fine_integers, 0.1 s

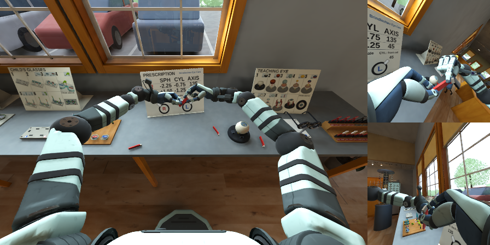R 572 -16 308, -43 83 -35, 64 55 53, 3, tips 13 28 104, 13 50 105, 5 37 57, -8 34 51. L 582 12 274, -61 -79 -8, -78 57 28, 0, tips 14 -31 105, 14 -44 106, 5 -37 54, -8 -36 48. Base. Head 0 49. Camera 135 0 647, 66 0 -75, 0 -100 0
57152,-1608,30785,-5078,-20378,-10978,283,1257,2810,10430,1306,5039,10527,514,3666,5744,-822,3380,5098,58241,1211,27431,9426,-13786,4837,0,1448,-3104,10504,1377,-4415,10570,547,-3749,5385,-828,-3577,4778,0,0,0,-9,8498

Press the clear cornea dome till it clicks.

57151,-1606,30796,-5077,-20379,-10982,247,1357,2810,10430,1318,5081,10500,513,3667,5962,-823,3381,5245,58246,1204,27425,9434,-13783,4830,35,1522,-3885,10245,1573,-3565,10286,548,-3751,5377,-825,-3580,4771,-1,-7,0,-16,8502
